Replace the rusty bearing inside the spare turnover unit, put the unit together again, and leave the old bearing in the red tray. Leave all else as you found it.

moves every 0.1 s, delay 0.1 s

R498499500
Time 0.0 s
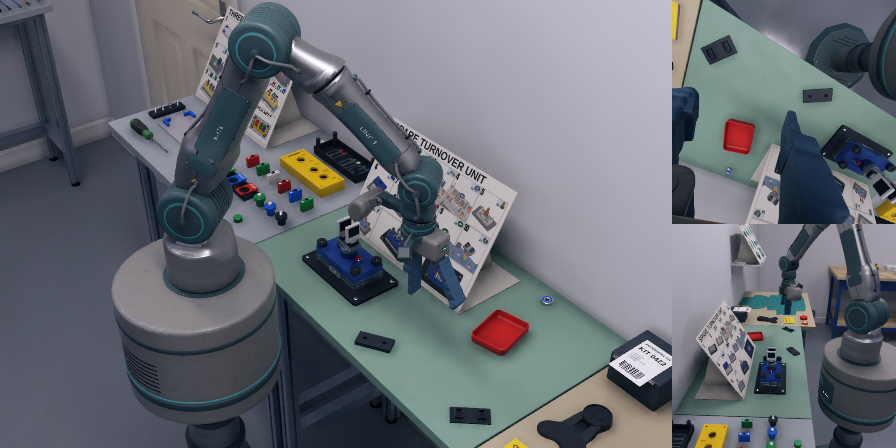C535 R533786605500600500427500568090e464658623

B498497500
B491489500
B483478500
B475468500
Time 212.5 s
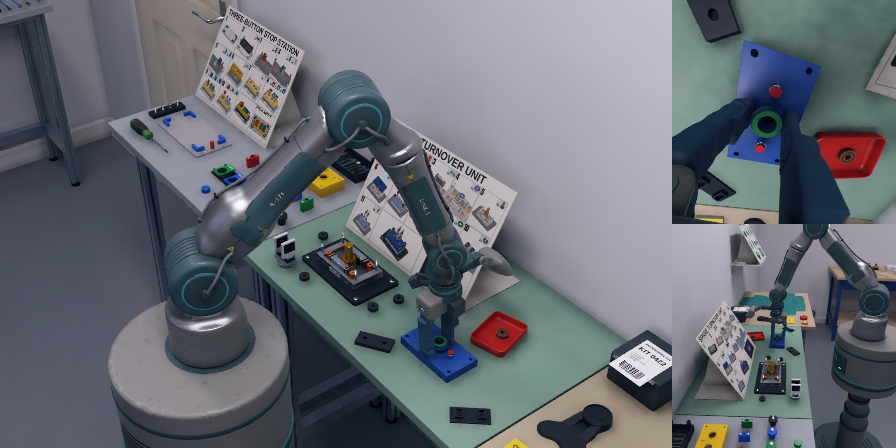C535 R550827611506600504582492557039e502679597

R498498500500500500490
R496488503
R492476509
R484470522
R474472536
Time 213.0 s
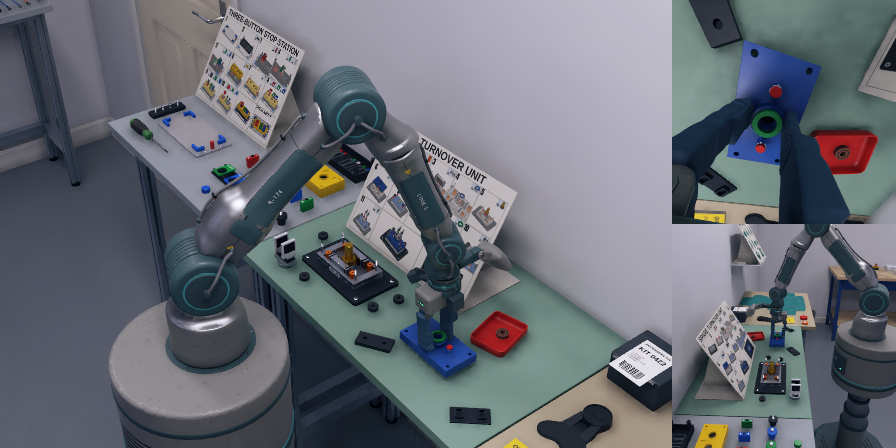C535 R549821614507600504582492557039e495673599

R470478545
R468482547
R468484547
R468484547
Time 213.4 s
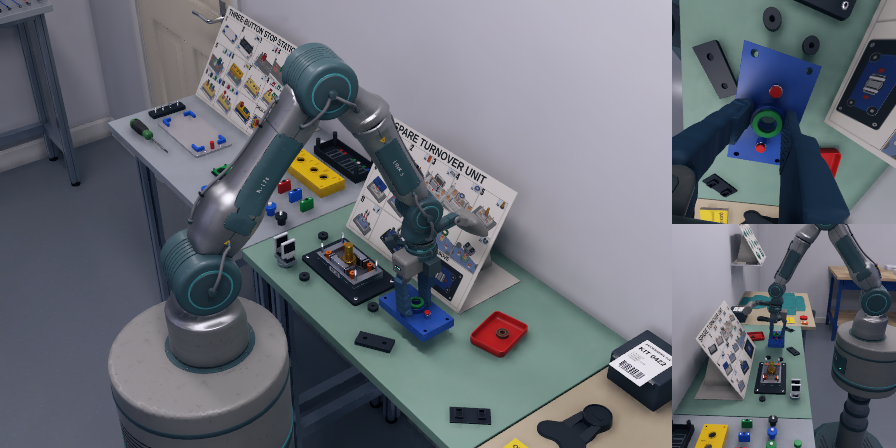C535 R536812633507600504582492557039e484668608

R468484548
R467485548
R468485548
R468487548
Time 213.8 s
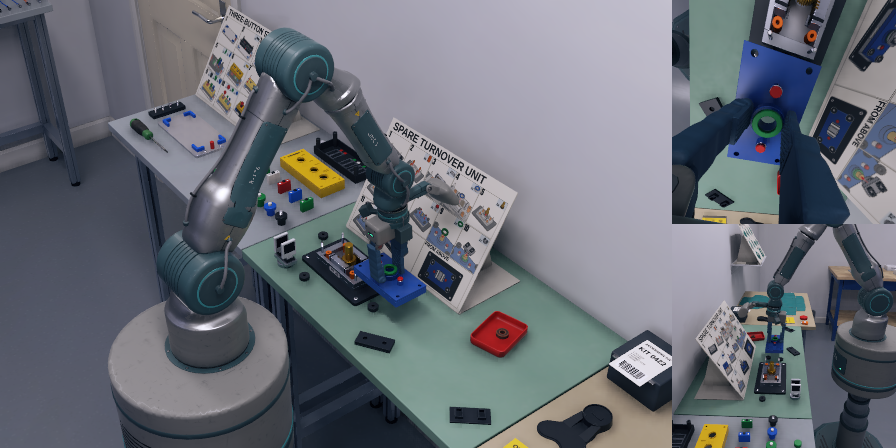C535 R523806653507600504582492557039e473665616

R468493549
R468502548
R471510543
R475514536
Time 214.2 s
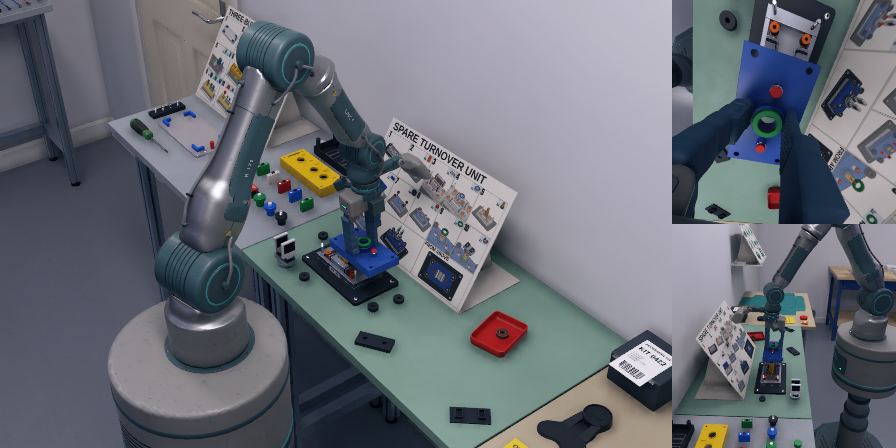C535 R509805674507600504582492557039e467667626

R485509522
R494503508
hold
R500498498500501500500
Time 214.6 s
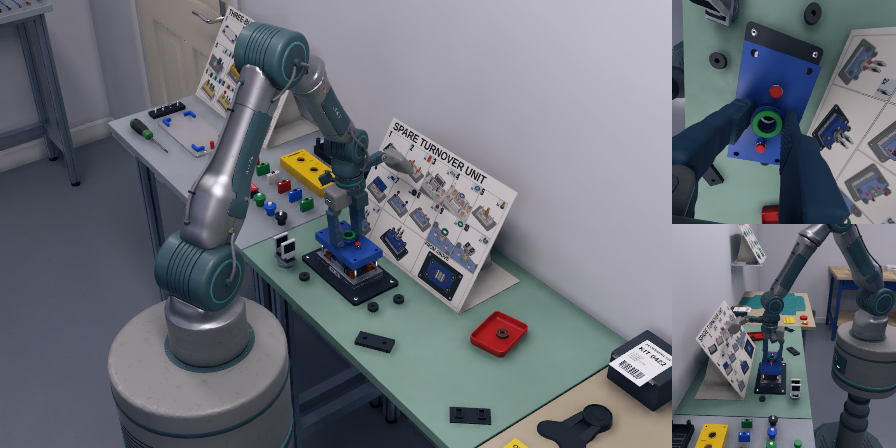C535 R504809682506600504582492557039e466670631

hold
R500499500500500500500
R500499499
hold
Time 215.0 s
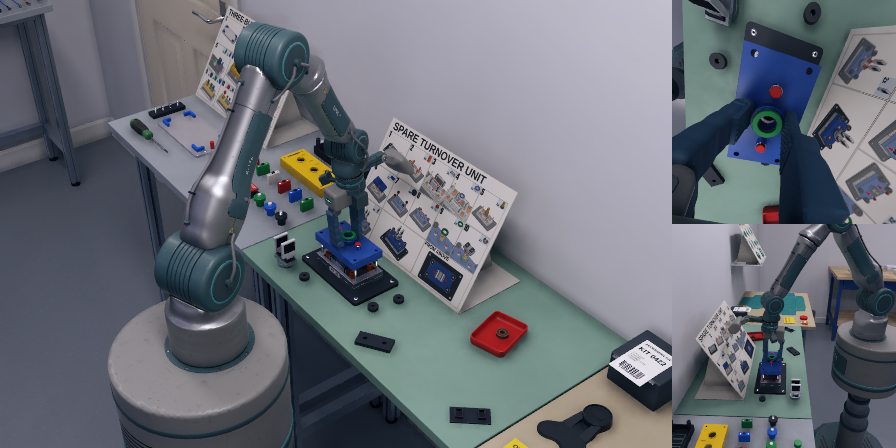C535 R504809682507600504582492557039e466670631

hold
hold
hold
R500498499
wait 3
R500500499
R500502499
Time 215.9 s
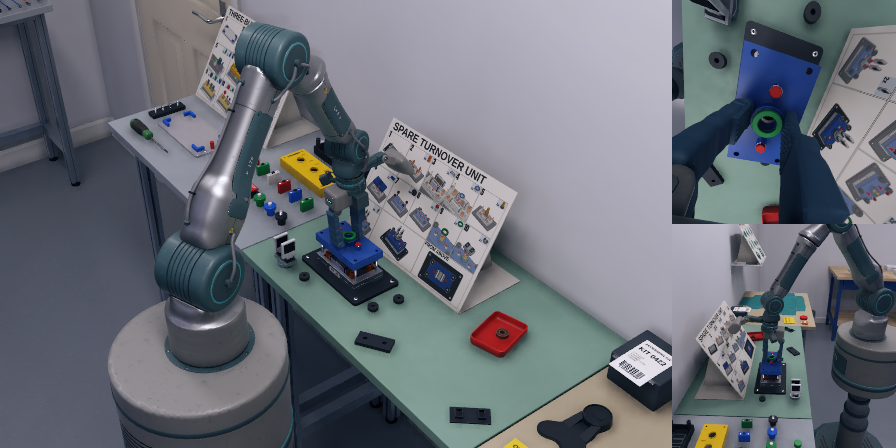C535 R504809682507600504582492557039e467670631

R500504500
R500507499
R499510499
R499510498
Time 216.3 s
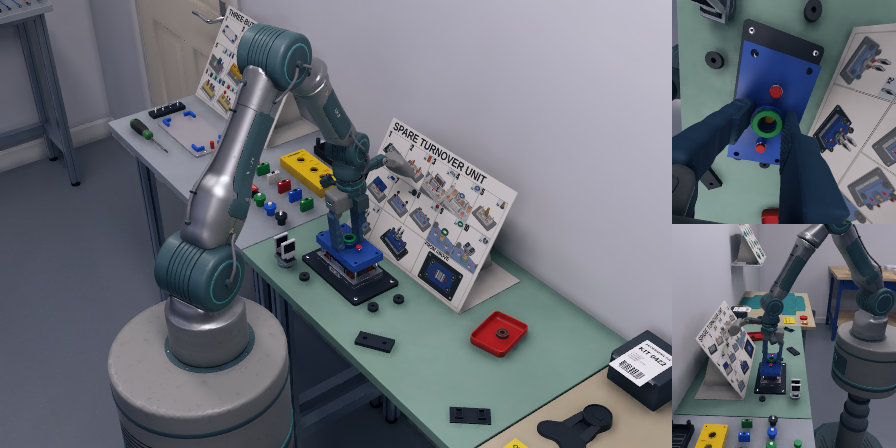C535 R505812682506600504582492557039e468672633

R500508499
R500509499
R499511499
R499507499
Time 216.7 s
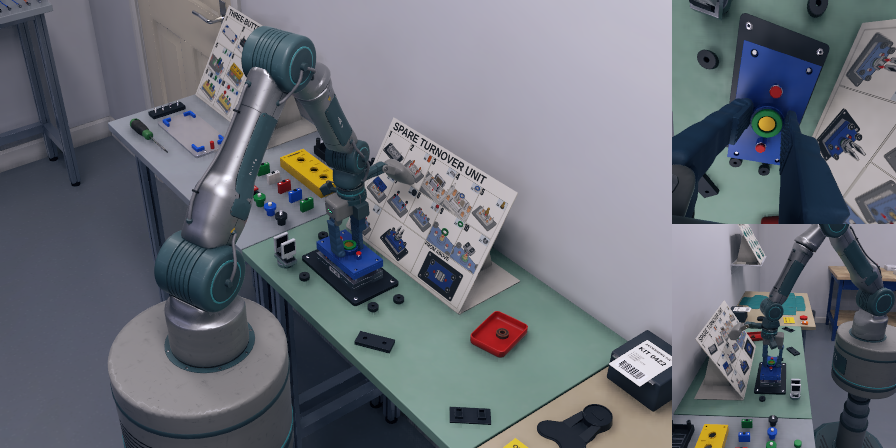C535 R504817682506600504582492557039e470675636

R500501499
hold
hold
R499499499500500500510
R499499499500500500508
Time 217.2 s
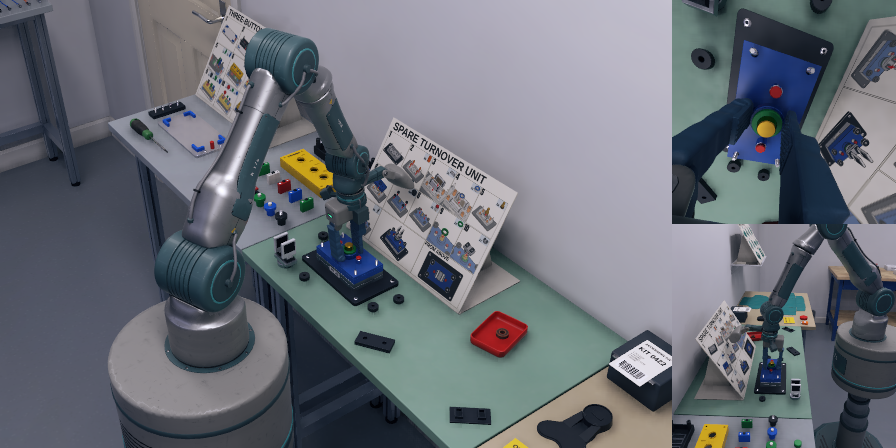C535 R505819682507600504582492557039e470675636

hold
hold
R500496499
R500484499500499500500
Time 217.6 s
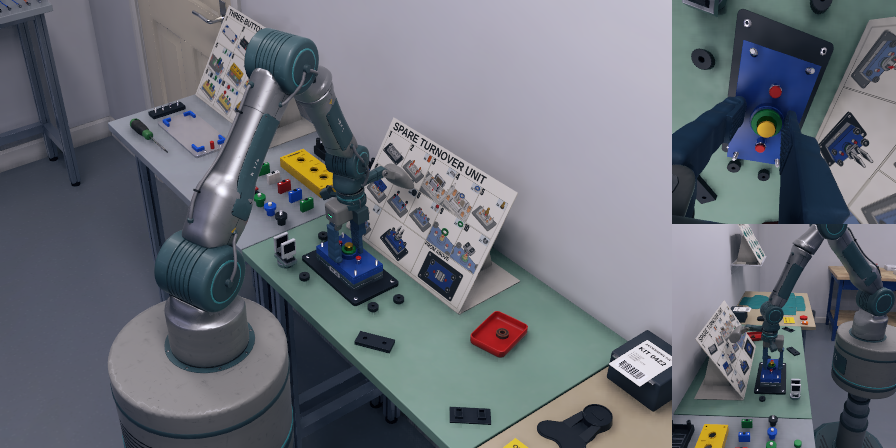C535 R504819682507600504582492557047e470675636

R501471498500495500500
R502466493500480501500
R502471486499465501500
R503483477499455501500
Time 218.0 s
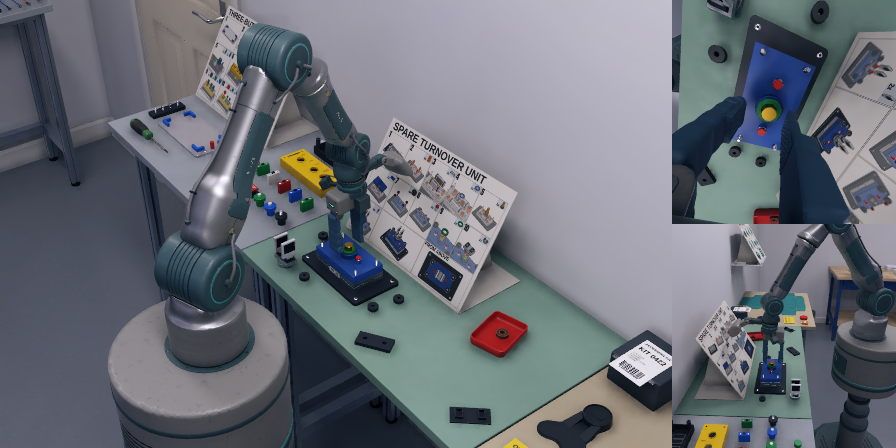C535 R505807680505600505569493572047e467668628

R503495470499451501500
R503503467499450501500
R503506467498449501500
R503508467498449500500
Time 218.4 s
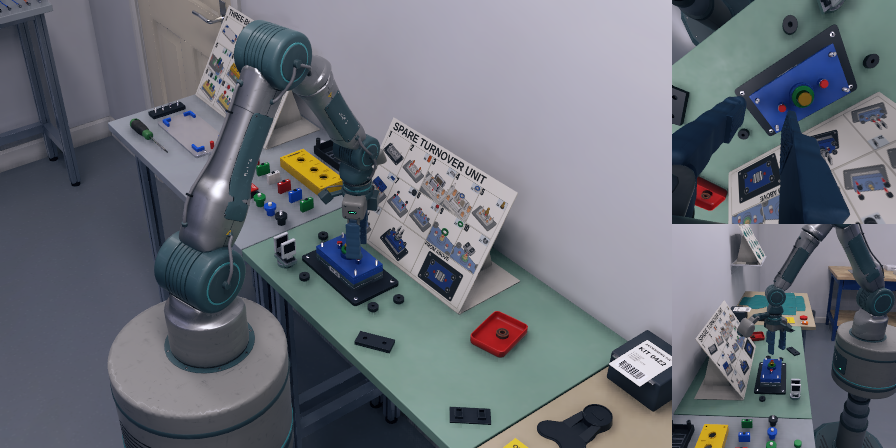C535 R506806668501600505503495600047e469665621

R503510468498449500500
R503514470498449500500
R503518472498449500500
R503521476499449499500
